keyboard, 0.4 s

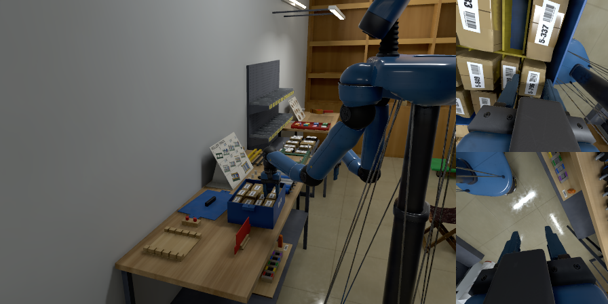R 566 713 1782, 0 100 1, -70 -1 71, 53. L 209 735 1597, 5 100 -1, 94 -5 -34, 53. Base. Camera 1700, -1 30 95, 100 2 0

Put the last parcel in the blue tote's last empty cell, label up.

R> d4 r1 w27 e1 x6 L> a1 r25 s3
